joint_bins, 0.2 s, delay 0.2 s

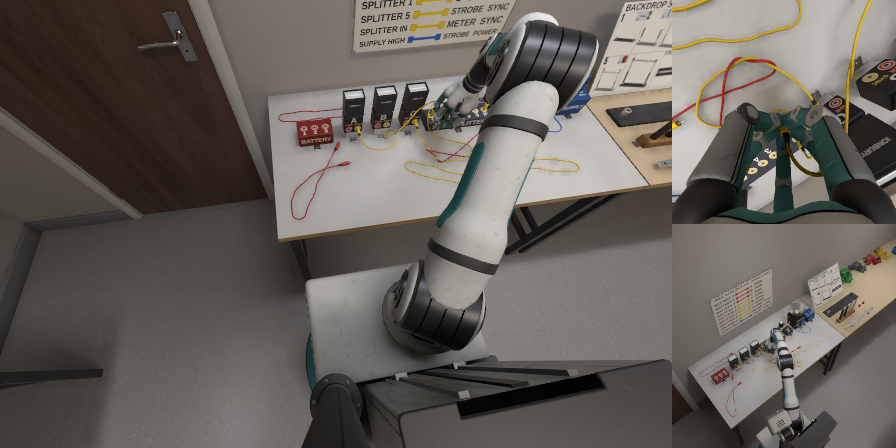R joints 31 46 76 16 57 -38, 647 -288 868, 14 18 -97, 99 -4 14, 6, tips 0 -11 142, 10 -4 142, 7 8 142, -7 8 142, -10 -4 141. Torso joints 614. Base. Camera 4 174 1539, 44 -7 -90, -17 -99 0

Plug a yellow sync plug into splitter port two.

126 148 98 126 125 117 29 128 128 128 128 128 128 128 128 128 128 128 128 128 128 128 128 128 128 128
